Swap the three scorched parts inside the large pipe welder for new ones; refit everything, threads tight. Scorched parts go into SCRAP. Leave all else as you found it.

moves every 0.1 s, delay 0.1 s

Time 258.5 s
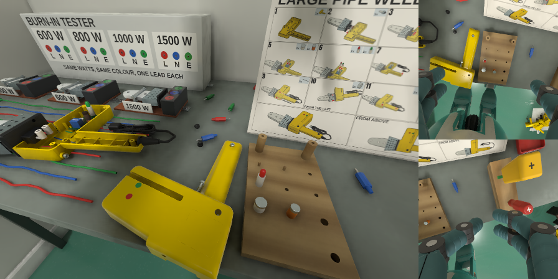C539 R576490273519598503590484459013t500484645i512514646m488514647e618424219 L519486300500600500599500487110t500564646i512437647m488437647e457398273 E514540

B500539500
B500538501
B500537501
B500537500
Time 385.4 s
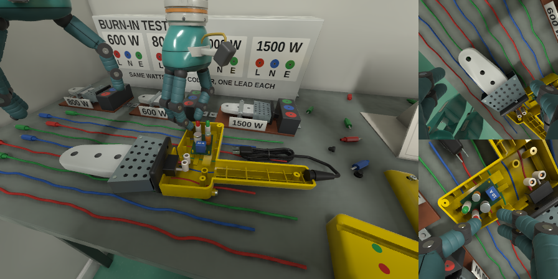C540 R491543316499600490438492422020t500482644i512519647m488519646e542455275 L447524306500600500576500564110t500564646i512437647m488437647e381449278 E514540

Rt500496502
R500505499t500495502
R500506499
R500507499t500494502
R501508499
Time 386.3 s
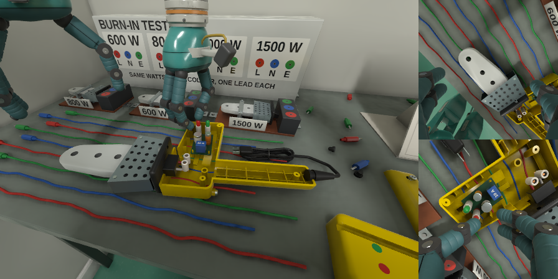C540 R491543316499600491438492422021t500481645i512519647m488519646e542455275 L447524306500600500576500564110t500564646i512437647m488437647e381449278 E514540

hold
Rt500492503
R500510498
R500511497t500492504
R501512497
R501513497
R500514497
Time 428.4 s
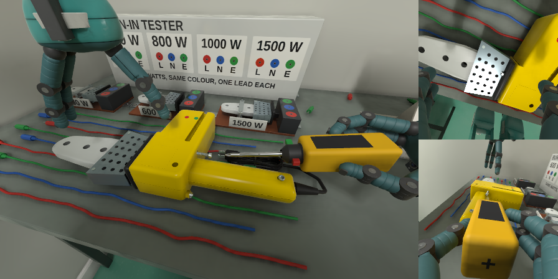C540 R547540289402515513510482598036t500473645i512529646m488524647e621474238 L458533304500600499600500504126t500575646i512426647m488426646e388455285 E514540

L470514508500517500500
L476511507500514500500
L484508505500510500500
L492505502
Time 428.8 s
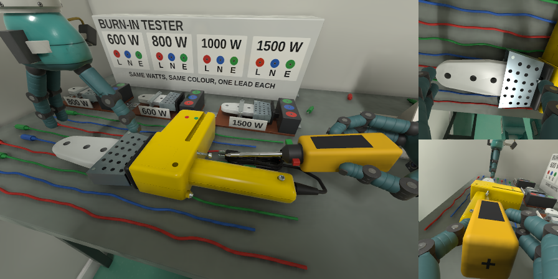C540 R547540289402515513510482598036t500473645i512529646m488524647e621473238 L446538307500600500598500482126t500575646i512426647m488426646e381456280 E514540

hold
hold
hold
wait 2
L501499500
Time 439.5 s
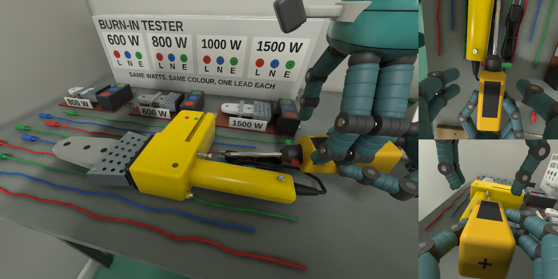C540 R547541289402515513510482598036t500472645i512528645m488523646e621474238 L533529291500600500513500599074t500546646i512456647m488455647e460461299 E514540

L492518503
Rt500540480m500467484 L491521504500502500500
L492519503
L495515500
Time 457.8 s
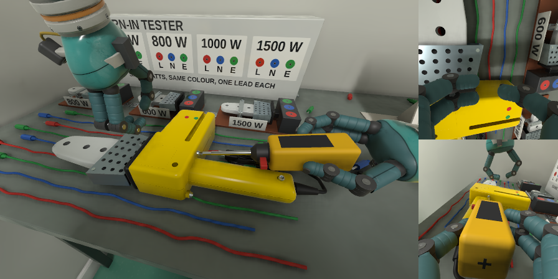C540 R536541291402514511508482598036t500472645i512527645m488523646e617476242 L467540312506596528521471593020t500519630i512482631m488482631e392465288 E514540

L499511499
L499509500
L499507500500499500500
L500507500
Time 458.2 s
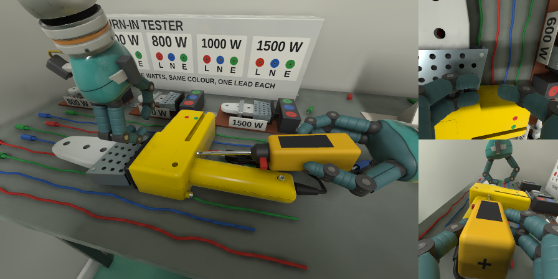C540 R536541291402514511508483598036t500472645i512527645m488523646e617476242 L467544312506596528520471594020t500519630i512482631m488482631e392468288 E514540

L501507500
L501508499
L501511500e503503501
L502512500
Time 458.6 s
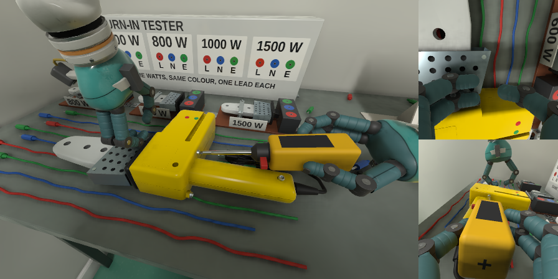C540 R536541291402514511508482598036t500472645i512527645m488523646e617477242 L467546312506596528520472594019t500519630i512482631m488485628e392469289 E514540

L502513500
R498501502 L502513500
R496500503 Lm500495505
R494499502 Lm500493507
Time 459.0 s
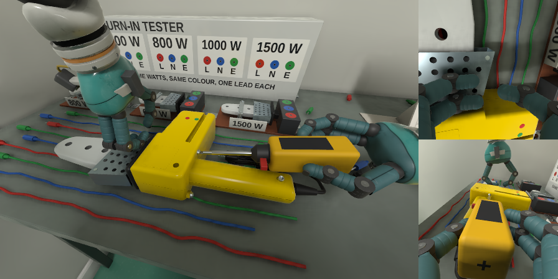C540 R536542291402514511508483598036t500472645i512527645m488523646e617478243 L467547311507596526521473594018t500519630i512482631m488488624e392469289 E514540

R492499502 Lm500492508
R491499503 Lm500491509
R489499503 Lm500490510
Rt500542477i500468489 Lm500489511
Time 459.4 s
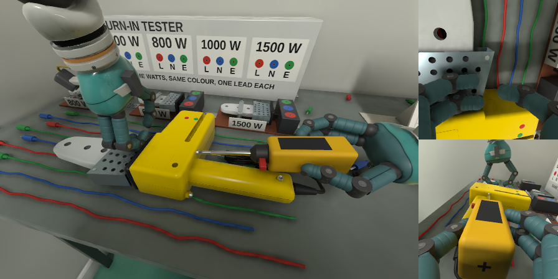C540 R536543291402514511508483598036t500472645i512527644m488523646e617478243 L467547311507596526521473594017t500519630i512482631m488488624e392469289 E514540

Lm500488512
Lm500486512
Lm500485513
Lm500484513
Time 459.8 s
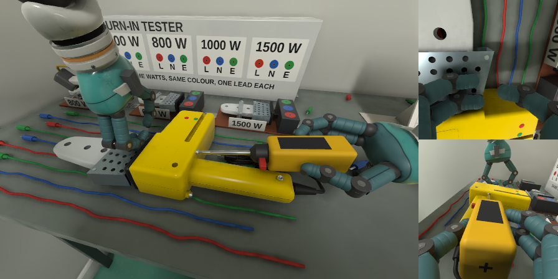C540 R535543291402514511509482598036t500473644i512528645m488523646e617478243 L467547312507596526521473594017t500519630i512482631m488488625e392469289 E514540

L502512501m500483513
Lm500482513
Lm500481513
Lm500480513
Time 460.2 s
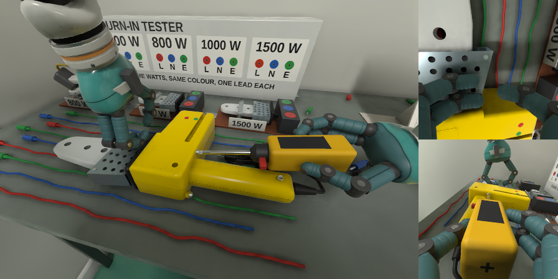C540 R536543291402514512509482598036t500473644i512528645m488524646e617478243 L467547312508596527521473594018t500519630i512482631m488487628e392469289 E514540

Lm500479512
hold
Lm500479511
Lm500478511
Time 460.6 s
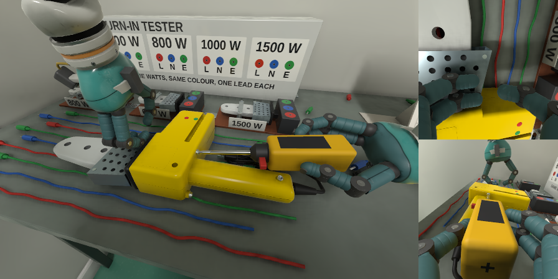C540 R535543291402514512509482598036t500473644i512528645m488524646e617478243 L467546312507596526521473594018t500519630i512482631m488486629e392469289 E514540

hold
Lm500477511
Lm500477511
Lm500476511
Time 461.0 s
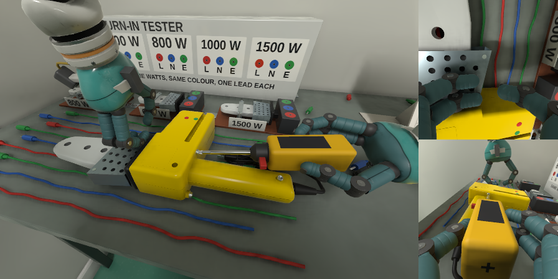C540 R536543291402514512509482598036t500473644i512528645m488524646e617478243 L467546313507596527520472594019t500519630i512482631m488486629e392468289 E514540

hold
Lm500475509
Lm500475508
Lm500474508
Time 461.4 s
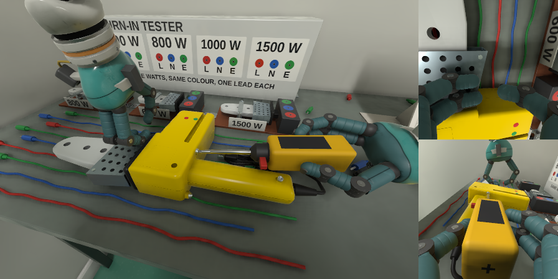C540 R536543291402514512509482598036t500473644i512528645m488524646e617478242 L467546313507596526520473594018t500519630i512482631m488486632e392468288 E514540

hold
hold
Lm500474507
R492498501
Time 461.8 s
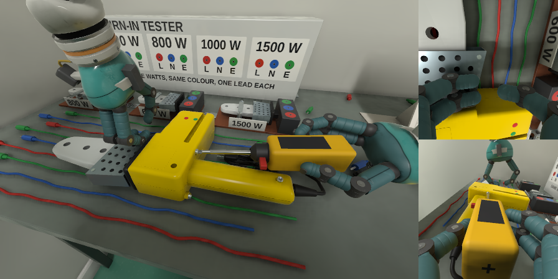C540 R535543291402514511509482598036t500473644i512528645m488524646e617478242 L467546313507596526520473594019t500519630i512482631m488484632e392468289 E514540

R495497500
R498497500
R500497500
hold
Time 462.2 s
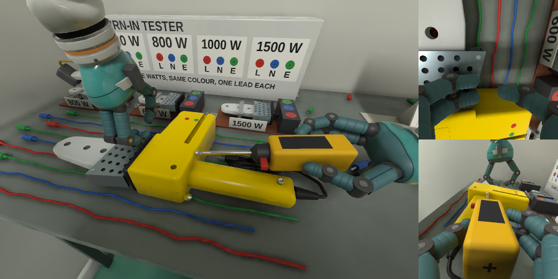C540 R536542291401514511508482598036t500474644i512529645m488525647e617477242 L467546313508596526520473594020t500519630i512482631m488483632e392468289 E514540

Lm500476506
Lm500478506
hold
R500500501 L500515495m500479506
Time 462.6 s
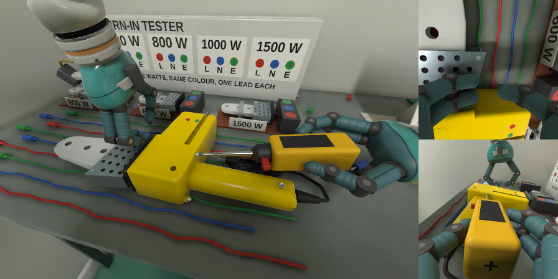C540 R536542291401514511508482598036t500474644i512529646m488525647e617477242 L467546313507596526520473594021t500519630i512482631m488481632e393468289 E514540

R504499501 L500512496
R510498500 L501509497m500480506
R514498500 L501507497
R514498499 L501504497m500483506
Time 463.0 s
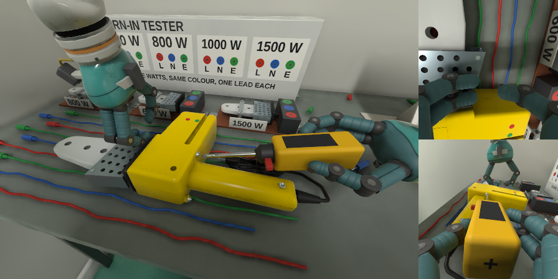C540 R540541291402514511508482598036t500474644i512529646m488525647e619476241 L468545313507596526520473594023t500519630i512482631m488477633e393468289 E514540

R509498499 L501501498
L501499499m500490504
Rt500540479i500465486m500466484 L501494498m500493503
L500490498m500498500
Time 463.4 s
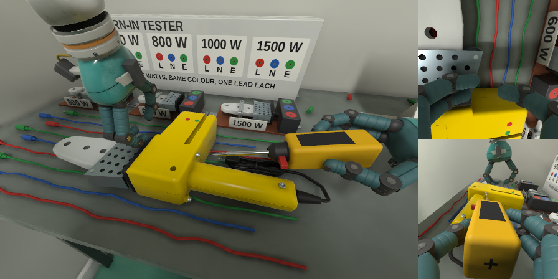C540 R542540291402514511508482598036t500474644i512529646m488525647e619475240 L468543313506596527520472594028t500519630i512482631m488467637e393467289 E514540

L500488499m500504498
L500490500m500511495
L500495500m500513495
Lm500511495
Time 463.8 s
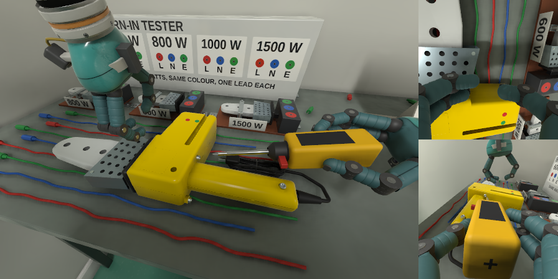C540 R542540291402514511508482598036t500474644i512529646m488525647e619475240 L468539313506596528520471594024t500519630i512482631m488476634e392465289 E514540

L500501500
hold
hold
hold
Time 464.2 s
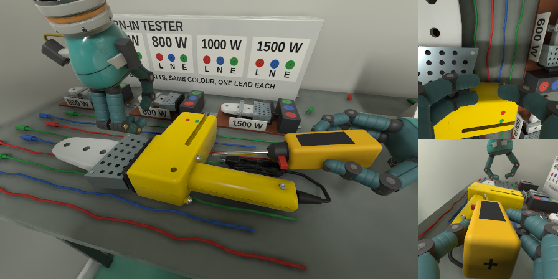C540 R542540290402514511508482598036t500474644i512529646m488525647e619475240 L468539313506596528520471594021t500519630i512482631m488482631e392465288 E514540

R500502499 L500503500
L500504500
R500502500
hold
hold
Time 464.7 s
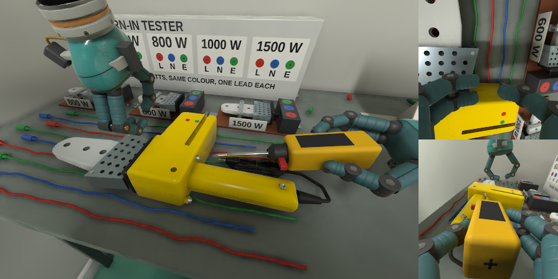C540 R542541290402514511508482598036t500474644i512529646m488525647e619476240 L468539313506596528520471594020t500519630i512482631m488482631e392465289 E514540

hold
R498492499503499497500e502488501 L498500497499504501500t500509500i500491500m500491500
R496484498507498494500e504478499 L495500495499509503500t500516503i500482505m500483505
R494476498511497491500 L493500493499513504500t500518510i500475516m500475516
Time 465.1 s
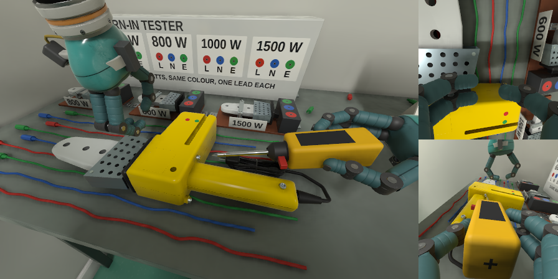C540 R541536290402519510505475597036t500474644i512529646m488525647e620471240 L466539311506596527529473592041t500529631i512471634m488471633e392464288 E514540

R493472498513497489500 L492499491498515504500t500526515i500472515m500472515
R491470498514496488500 L492499490497516505500t500521512
R490470498513495488500 L492499491498517505500e496491497
R490469499513494488500 L492499493498518505500
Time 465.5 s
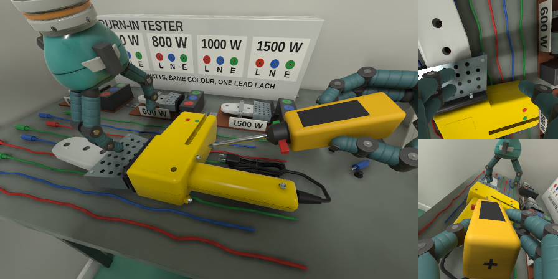C540 R537523289407535509492455589036t500474644i512529646m488525647e622456237 L463538307505597522553478582088t500553646i512448647m488448647e389461286 E514540

R490470498513494488500 L493499493498518505500
R488473498513493489500 L494499493497517504500t500501500
R488477498513493489500 L494498494497517504500t500501500
R489481499512492489500 L494499494497517504500
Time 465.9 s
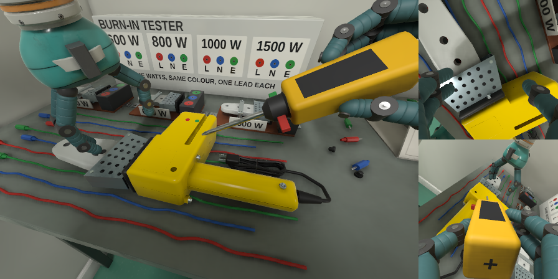C540 R532513288413549508474441577036t500474644i512529646m488524647e620442235 L460538304504598517575486565090t500554646i512447647m488448647e388459285 E514540

R489483500512492489500 L494499494498517503500
R488486500511491488500 L495499495498517503500
R487486499511490488500 L495499495497518503500
R487487500511490489500 L496499495497518503500
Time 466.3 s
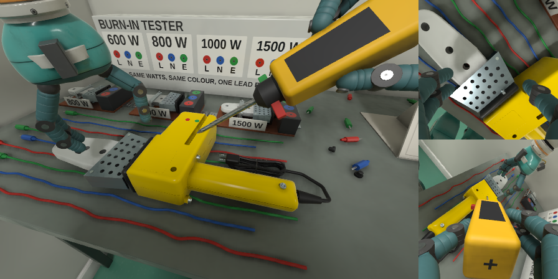C540 R527507288421561507456436563036t500474644i512529646m488524647e614430237 L458537302503599513588491546090t500554646i512447647m488448647e386457284 E514540

R487488499511490489500 L497499496497517503500
R487488500510490489500 L497499496497517503500e501494500
R486488500510489489500 L497499496497517502500
R485489499509488489500 L498499496497518502500
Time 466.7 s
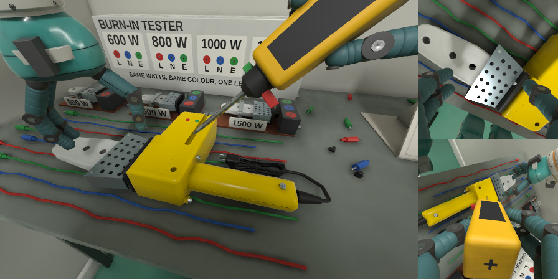C540 R522503288431573506436436543036t500474644i512529646m488524647e605418240 L457537300502600508598496522090t500554646i512447647m488448647e386455283 E514540

R484490499509488489500 L498500496497518502500
R484490500509488489500 L499500497497517501500
R484490500508487489500 L500500497497517501500
R484491499507487489500 L500500496498517501500
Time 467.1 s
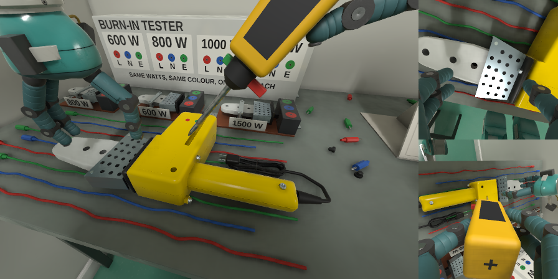C540 R515499288444583504419445521036t500474644i512529646m488524647e592408242 L456537298501600503600499495090t500554646i512447647m488448647e386455284 E514540

R484491500507487489500 L501500496498516501500
R484492500506486489500 L501500497498511501500
R483493500506486489500 L500500499498507500500
R482494500506486490500
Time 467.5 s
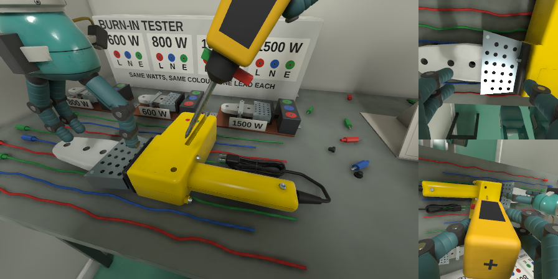C540 R507496288460592502408460495036t500474644i512529646m488525647e578401244 L457537297500600499597500476090t500554646i512447647m488448647e387456284 E514540

R482495499505486490500 L500500500
R482498499504485489500
R480500499503485490500
R480501499503485490500
